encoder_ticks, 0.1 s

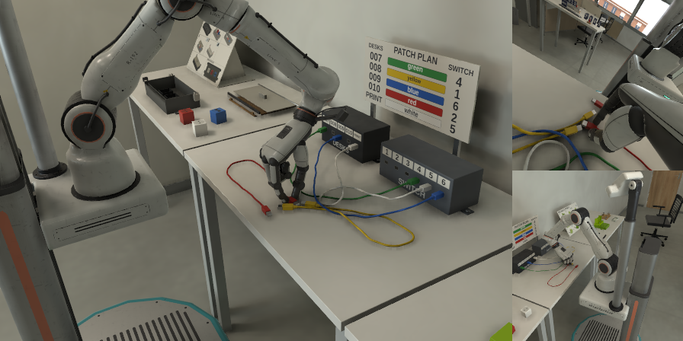R joints 13 38 96 -44 98 146, 485 -189 20, 1 -14 -99, -100 0 -1, 0, tips 22 52 176, 23 82 178, 9 63 90, -14 60 80, -31 59 73. Torso joints 489. Base. Camera -31 -1128 663, 36 81 -47, 89 -44 -7
2201,2480,3139,1545,3158,3711,0,22,52,176,23,82,178,9,63,90,-14,60,80,-31,59,73,489,0,0,2048

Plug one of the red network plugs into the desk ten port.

2200,2478,3141,1545,3158,3712,1,23,71,170,26,65,172,9,64,89,-14,61,80,-31,60,72,488,0,0,2048
